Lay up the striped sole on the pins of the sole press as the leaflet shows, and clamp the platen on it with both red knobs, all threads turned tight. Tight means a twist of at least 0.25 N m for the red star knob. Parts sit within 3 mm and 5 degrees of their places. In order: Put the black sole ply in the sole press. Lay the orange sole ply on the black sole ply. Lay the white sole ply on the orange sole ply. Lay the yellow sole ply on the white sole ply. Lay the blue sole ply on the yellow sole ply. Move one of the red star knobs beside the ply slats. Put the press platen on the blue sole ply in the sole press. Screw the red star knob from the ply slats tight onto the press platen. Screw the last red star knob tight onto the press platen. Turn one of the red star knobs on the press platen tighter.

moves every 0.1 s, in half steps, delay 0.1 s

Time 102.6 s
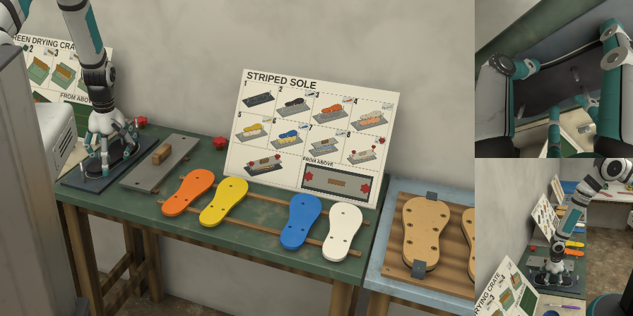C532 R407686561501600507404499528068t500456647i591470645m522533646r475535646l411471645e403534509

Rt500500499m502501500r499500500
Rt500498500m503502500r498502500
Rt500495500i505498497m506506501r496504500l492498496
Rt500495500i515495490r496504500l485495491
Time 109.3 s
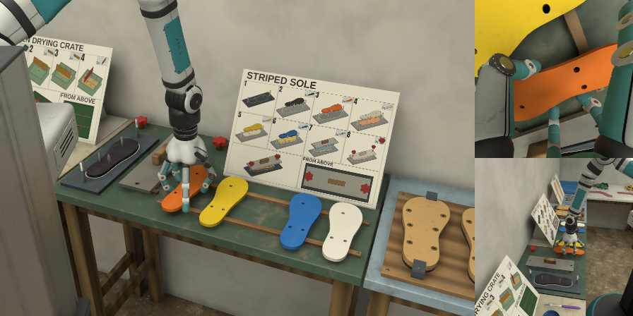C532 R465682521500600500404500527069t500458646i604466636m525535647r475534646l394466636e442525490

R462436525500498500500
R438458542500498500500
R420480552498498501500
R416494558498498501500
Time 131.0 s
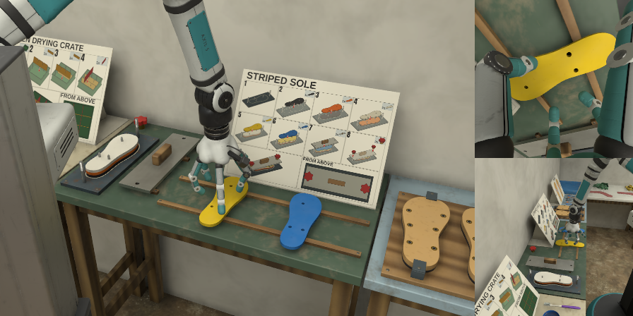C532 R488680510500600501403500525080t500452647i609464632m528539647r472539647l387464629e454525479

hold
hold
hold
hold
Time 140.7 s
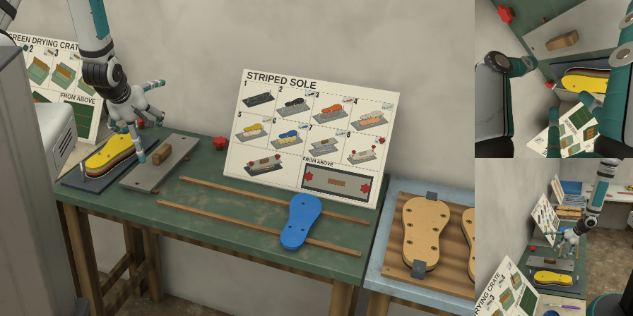C532 R439651545521577560403507524080t500452647i612464630m528539647r472539646l388463629e418504484

R607488443494508481500
R604494444492508484500
R602498445490506484500
R604500444490506484500
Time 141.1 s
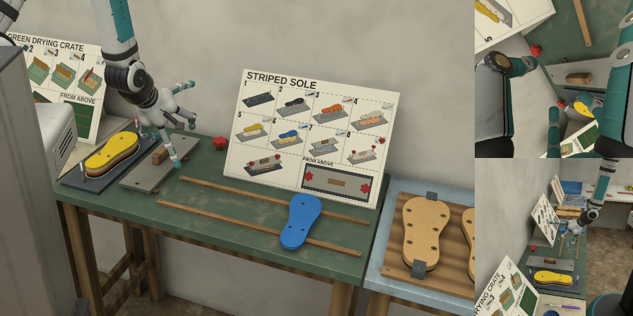C532 R462649533533577555406520528080t500452647i612464630m528539647r472539647l388463629e428502477

R605500441489508485500
R605498441489508485500
R604498444489506485500
R602500445489506487500
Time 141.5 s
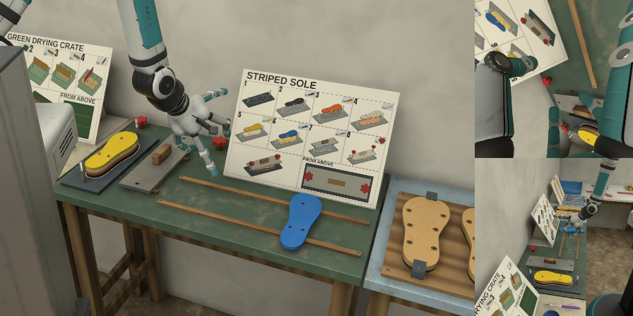C532 R488649519544577546411534529080t500452647i612464630m528539647r472539647l388463629e438503471

R602504445488506489500
R602512445488506489500
R593520450487506492500
R580528456488504496500
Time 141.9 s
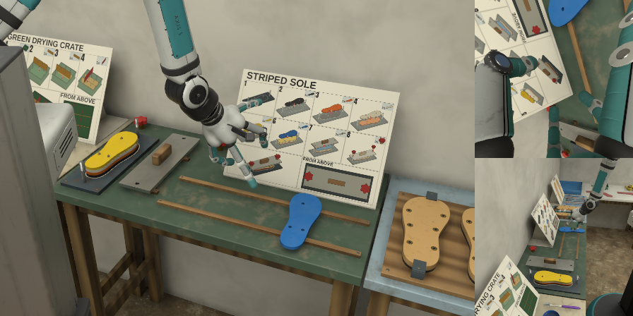C532 R507652509550578538414541529080t500452647i612464630m528539647r472539647l388463629e448507465

R573538461485504505500
R570548464478504516500
R563550468476502523500
R552548474476500529500
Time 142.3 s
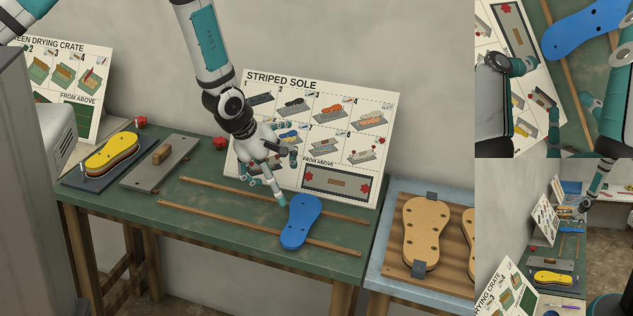C532 R522663501543587526410537525080t500452647i612464630m528539647r472539647l388463629e458516463

R545542476476500529500
R538536481480500530500
R535534480484500529500
R534534482484500529500
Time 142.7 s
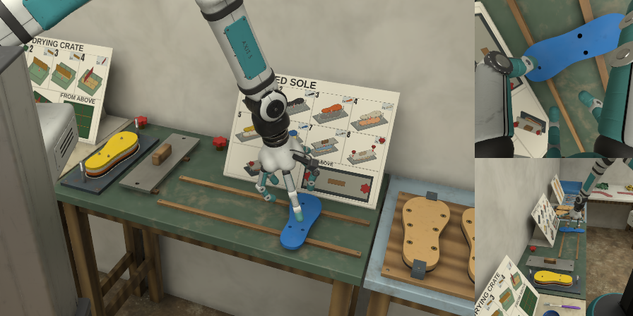C532 R530672496522597512404519521080t500452647i612464630m528539647r472539647l388463629e466526463

R536536482483500531500
R532532483484500529500
R523524486488500521500
R512512492493500511500
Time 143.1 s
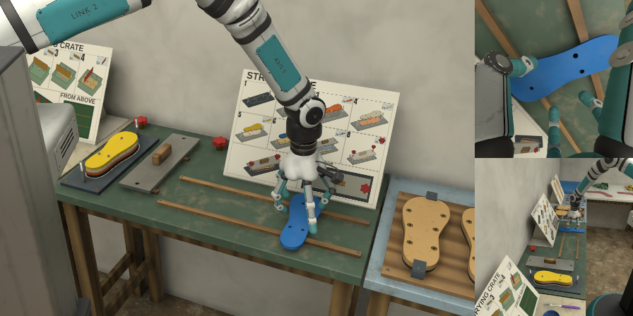C532 R537679493502600501402502519080t500452647i612464630m528539647r472539647l388463629e473541463

hold
hold
hold
hold
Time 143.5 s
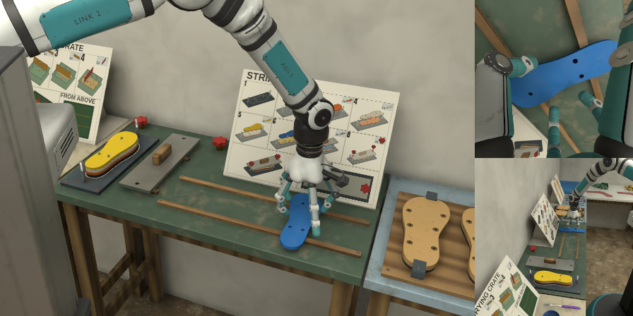C532 R537680492500600500402500519080t500452647i612464630m528539647r472539647l388463629e474542463

R497498499
R496498499
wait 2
R497500499
R493510498
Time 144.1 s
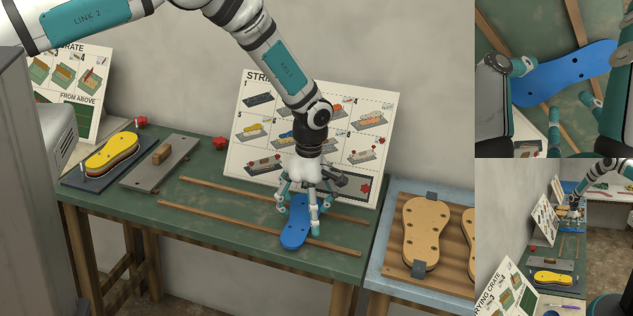C532 R537680492501600500402501519080t500452647i612464630m528539647r472539646l388463629e474542463

R488520496501498502500
R491528497
R495528497
R495526497
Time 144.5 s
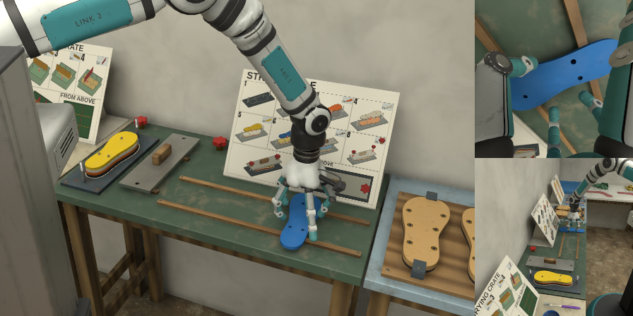C532 R535686492500600500402500519080t500452647i612464630m528539647r472539646l388463629e475546464

R497520499
R497512499
hold
hold
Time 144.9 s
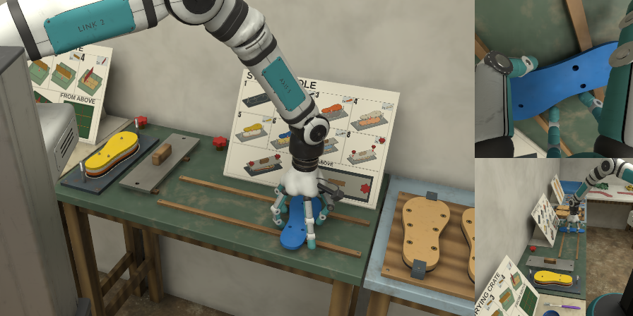C532 R535689492500600500402500519080t500452647i612464630m528539647r472539647l388463629e475549464

Rt500502500i501499499m499499500r501499500
Rt500505500m497496500r503496500
Rt500505500
Rt500505500i501500499m497496500r503496500
Rt500501500m499500500r503496500
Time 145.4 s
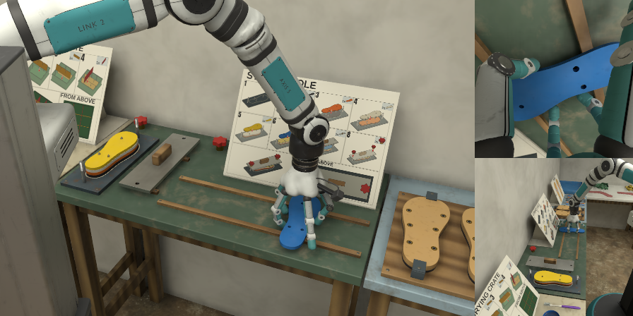C532 R535689492500600500402500519071t500456647i611464630m526536647r475534647l388463629e475548464

Rr503496500
Rt500503499m499498499r500499499l500500501
Rt500505499i499500500l502501502
Ri499501501m499497500l504501503
Ri499501501m499498500r501498500l506502505
Rt500503499
